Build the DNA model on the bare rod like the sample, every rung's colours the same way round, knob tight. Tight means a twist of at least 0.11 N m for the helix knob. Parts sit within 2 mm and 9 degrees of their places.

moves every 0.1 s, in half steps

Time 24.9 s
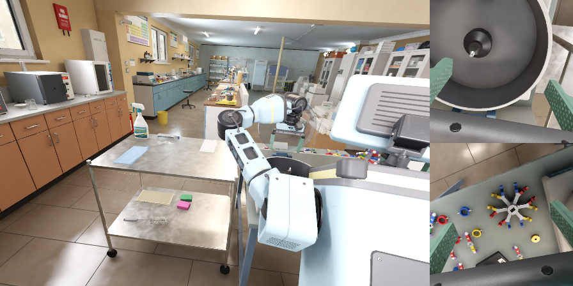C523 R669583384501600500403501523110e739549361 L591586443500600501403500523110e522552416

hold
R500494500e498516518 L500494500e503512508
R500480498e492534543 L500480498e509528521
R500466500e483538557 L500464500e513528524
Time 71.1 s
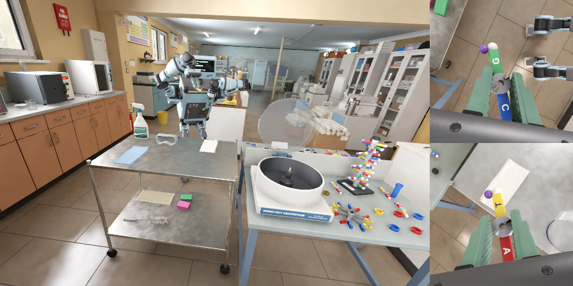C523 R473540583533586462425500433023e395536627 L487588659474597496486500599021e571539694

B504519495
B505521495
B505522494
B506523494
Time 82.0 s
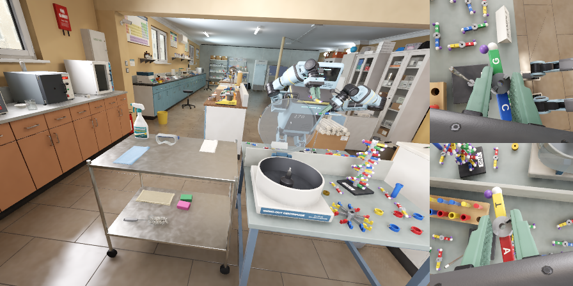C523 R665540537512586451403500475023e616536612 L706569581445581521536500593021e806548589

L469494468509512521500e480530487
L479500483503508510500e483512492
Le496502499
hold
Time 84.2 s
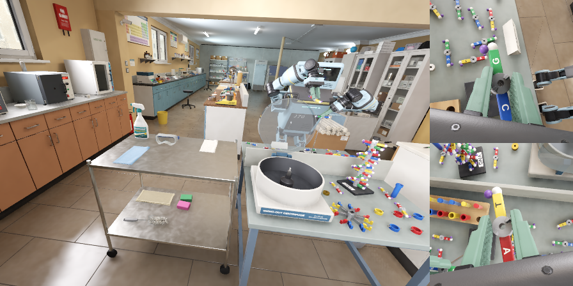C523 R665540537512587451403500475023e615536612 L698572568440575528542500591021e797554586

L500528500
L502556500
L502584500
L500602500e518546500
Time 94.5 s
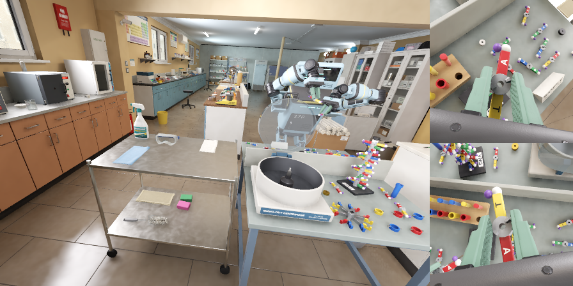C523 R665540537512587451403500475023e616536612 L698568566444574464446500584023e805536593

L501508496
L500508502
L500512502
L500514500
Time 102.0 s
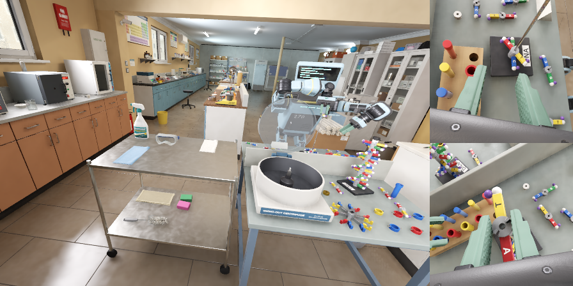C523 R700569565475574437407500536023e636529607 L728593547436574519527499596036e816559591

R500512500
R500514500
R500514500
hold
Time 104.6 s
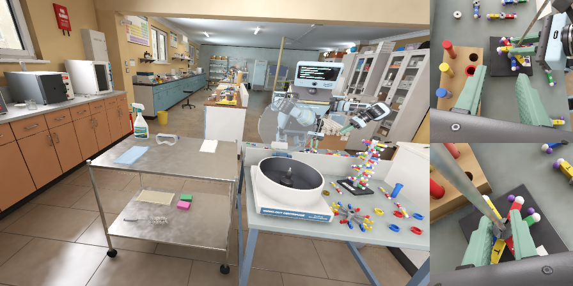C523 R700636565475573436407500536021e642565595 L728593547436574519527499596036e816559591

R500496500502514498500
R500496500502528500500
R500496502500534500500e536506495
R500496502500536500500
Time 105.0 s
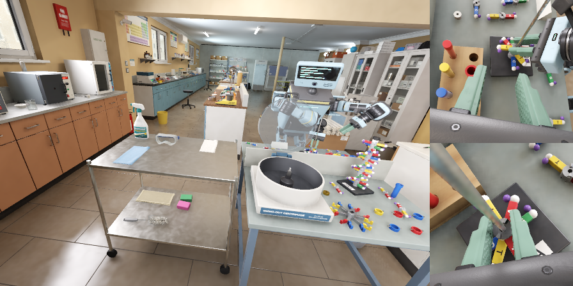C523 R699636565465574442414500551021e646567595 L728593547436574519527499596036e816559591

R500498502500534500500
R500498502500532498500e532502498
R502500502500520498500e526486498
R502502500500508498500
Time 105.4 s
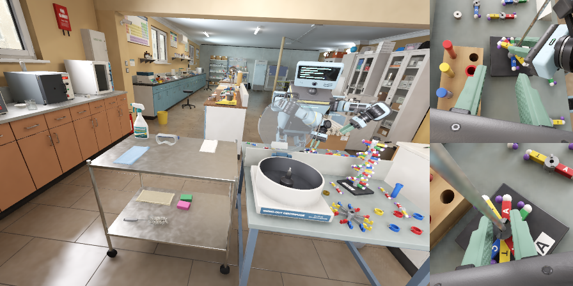C523 R699636565453573451427500568021e652567594 L728593547436574519527499596036e816559591

R504504499
R504504499
hold
hold
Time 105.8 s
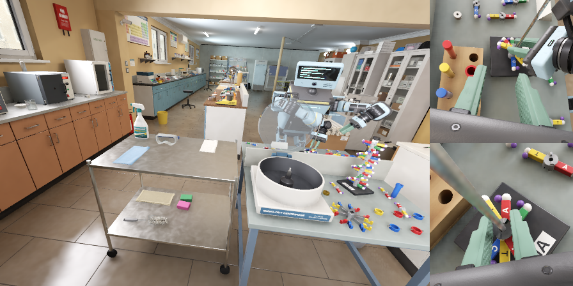C523 R699637565453574451428500569021e653567594 L728593547436574519527499596036e816559591

R504500499
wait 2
R504502499
R504502499500498500500
R504504499
hold
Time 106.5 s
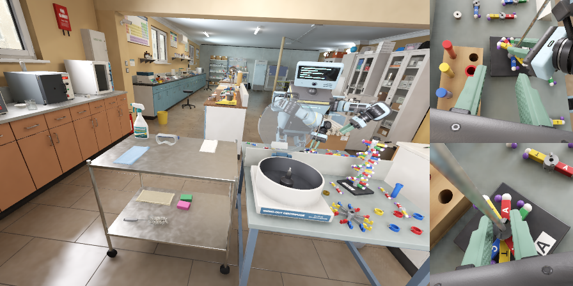C523 R699637565453573450427500569021e653567594 L728593547436574519527499596036e816559591

hold
R500500500500500500500
hold
hold
hold
R500500500500500500500
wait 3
R500500500500500500515
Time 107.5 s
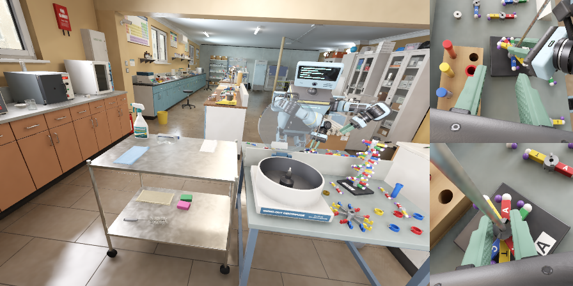C523 R699637565453573450427500569021e653567594 L728593547436574519527499596036e816559591

hold
hold
hold
R503496504
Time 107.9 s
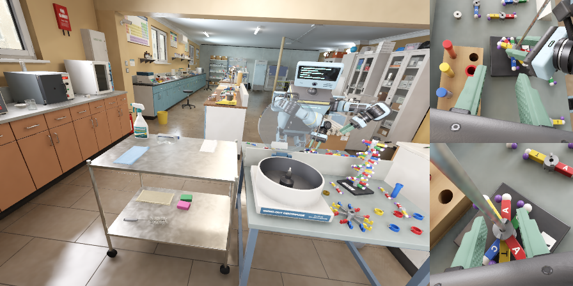C523 R699637565453572450427500569036e653567594 L728593547436574519527499596036e816559591

R514476514502500498500
R525452523503496495500e512456502
R526434529503488495500e507434505
R520426530504476497500e489432510
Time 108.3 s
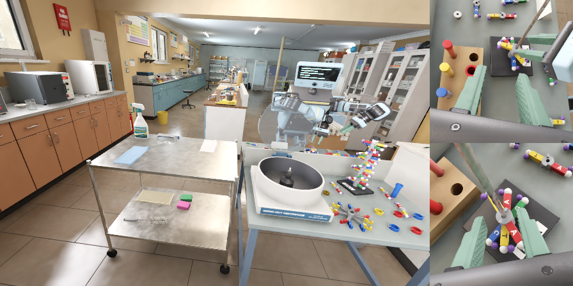C523 R704626570458575449423500564036e654559595 L728593547436574519527499596036e816559591

R507426525507460495500e451440513 L500500500
R497428521511446492500e420444519
R488436518511438494500e407448527
R482440515512436496500e395466532
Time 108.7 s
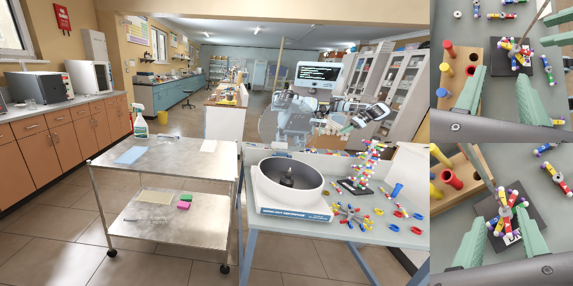C523 R703611575483580442404500528036e640547599 L728593547436574519527499596036e816559591

R477444511510436497500e384488538
R469450510508438497500e385492548
R461458507506438499500
R456466504504438499500
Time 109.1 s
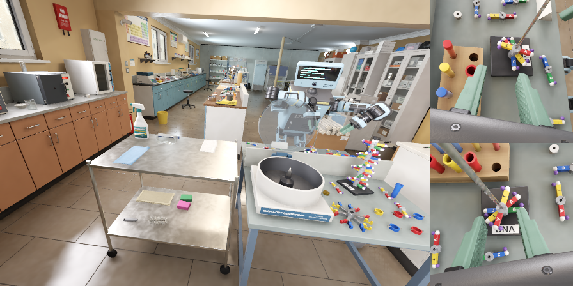C523 R695601576511583446402501482036e616544609 L728593547436574519527499596036e816559591

R451478497500442500500
R446490489496446501500
R445502481496450499500e417534570
R444512475495454497500e432536566
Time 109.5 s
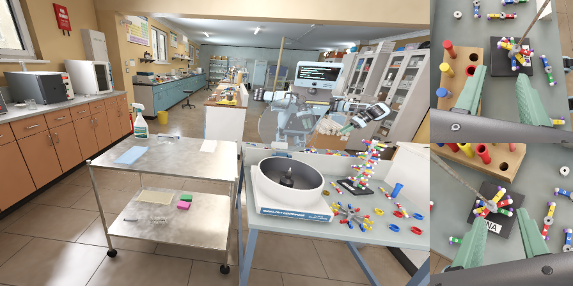C523 R684600574532582453416501446036e595550623 L728593547436574519527500596036e816559591

R448522471494456497500e447540556
R449530469494460497500e460538546
R453534464495464497500
R456536462495464497500
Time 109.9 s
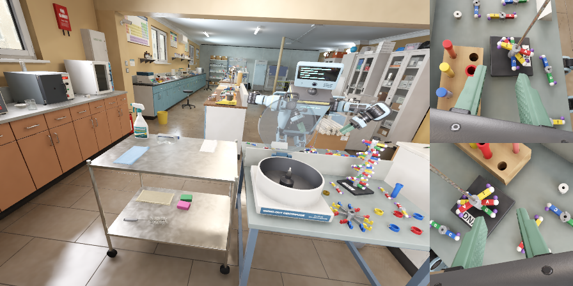C523 R675605567545580460432501427036e586558633 L728593547436574519527499596036e816559591

R460538461495466497500
R460540461495468497500
R460542459495468497500
R462546459495466497500
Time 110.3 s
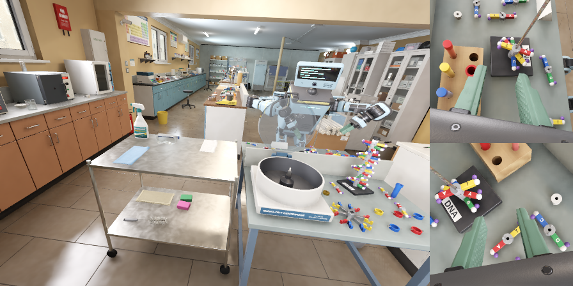C523 R665615558557577472455501411036e584566634 L728593547436574519527499596036e816559591

R462550457495466497500
R461554453497466496500
R459558451497466496500
R461560453497466496500
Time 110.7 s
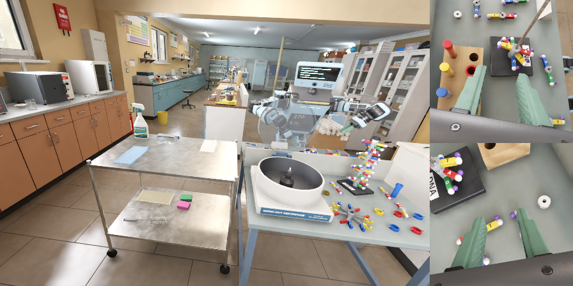C523 R657627548565575487478501402036e589575627 L728593547436575519527499596036e816559591

R466556460497472496500
R478546471498480498500
R488526484
R495508495498498500500
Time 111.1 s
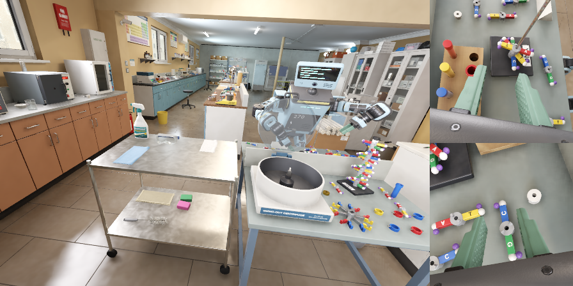C523 R653635543567574494491501400036e596581620 L728593547436574519527499596036e816559591

hold
hold
R504522499
R508544501500500502500e509512495
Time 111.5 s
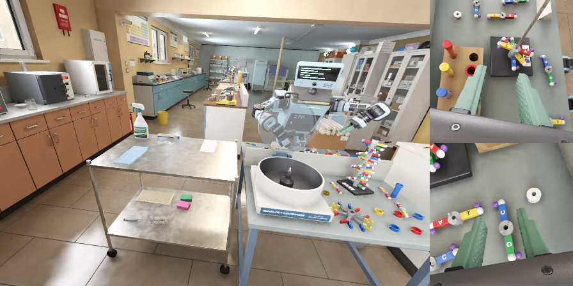C523 R653638543567574494491501400036e596582620 L728593547436574519527499596036e816559591

R508556503500498502500e511518494
R508552501e511520494
R506550503
R506538499
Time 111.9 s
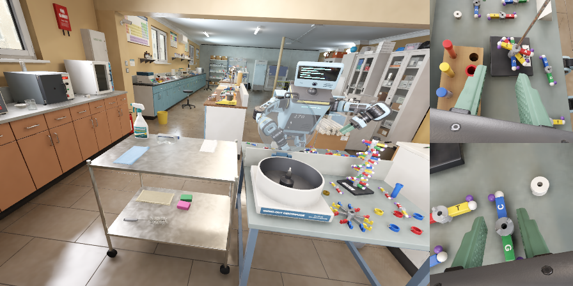C523 R655648543567574495491500400036e599586619 L728593547436574519527499596036e816559591

R504530501
R502520500
R500512498
R500506500
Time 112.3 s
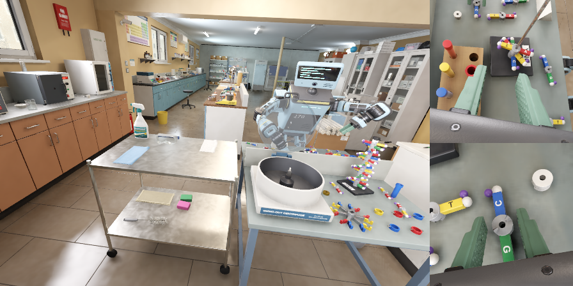C523 R655653543567574495491500400036e600589618 L728593547436574519527499596036e816559591

R502502500
hold
R500500500
hold
R500500500500500500464
hold
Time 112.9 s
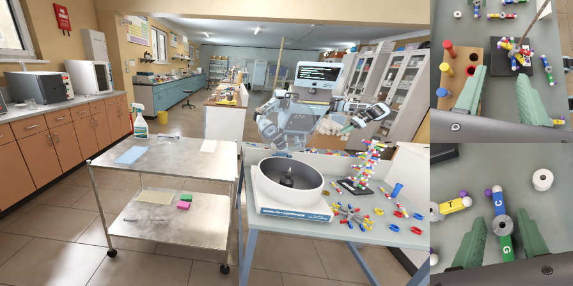C523 R655653543567574495491500400036e600589618 L728593547436574519527499596036e816559591

hold
hold
R500496500
R496470501
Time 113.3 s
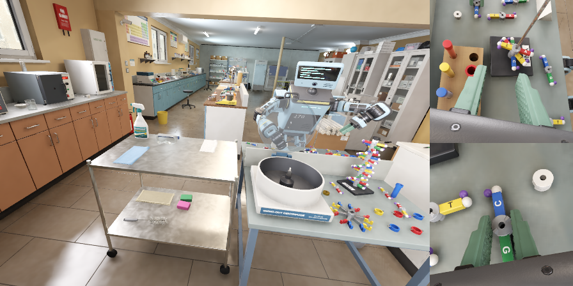C523 R656653543567574495491500400023e600589618 L728593547436574519527499596036e816559591

R494442503
R501422508500506498500
R512414516499514496500
R522400525499522492500
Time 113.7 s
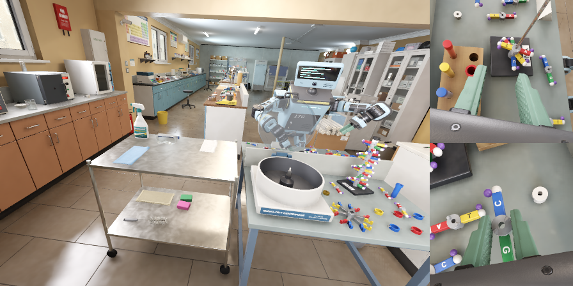C523 R655640544567574492488500401023e594582622 L728593547436574519527499596036e816559591

R529386532499528490500e452444549
R535380536499532490500
R539380537499532490500
R541384537497532490500
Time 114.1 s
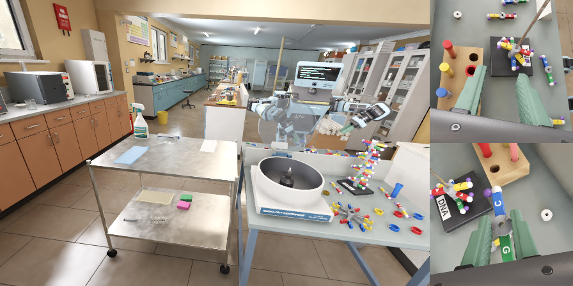C523 R662616551568569476467500406023e585571633 L728593547436574519528499596036e816559591

R541390535497532490500
R543396533497532492500
R542404531497530492500e496448517
R544410530497528494500e503446508
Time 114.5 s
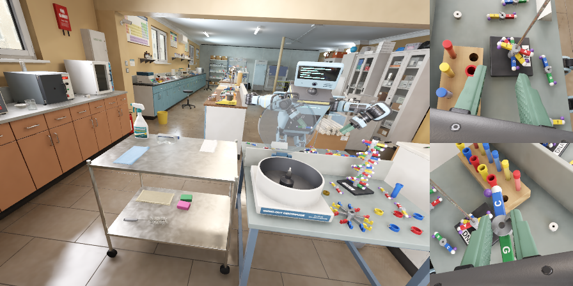C523 R671593558564564458446499416023e582560638 L728593547436574519527499596036e816559591

R546416530499528494500e510446499
R550422529501530496500
R556424529500530498500
R568434527502532502500
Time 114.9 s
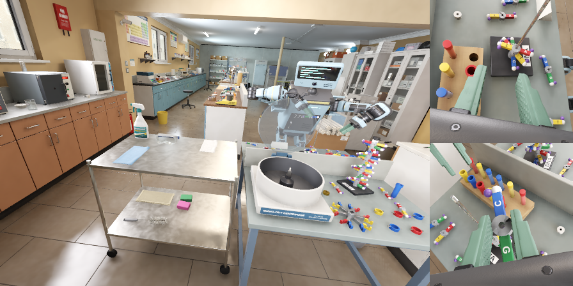C523 R682573565554562443427500431023e586548636 L728593547436574519528499596036e816559591

R582440527504534501500
R594456526509534505500e595426427
R600474521513536506500e618438415
R591496514515538506500e626456418
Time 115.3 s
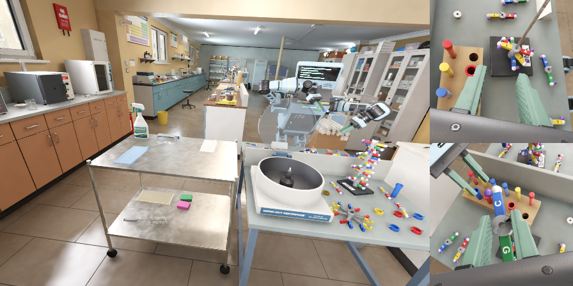C523 R701563571536567435412500452023e606533621 L728593547436574519528499596036e816559591

R573512504517536506500
R537524493515528504500
R506526483508518503500
R494518487504510501500
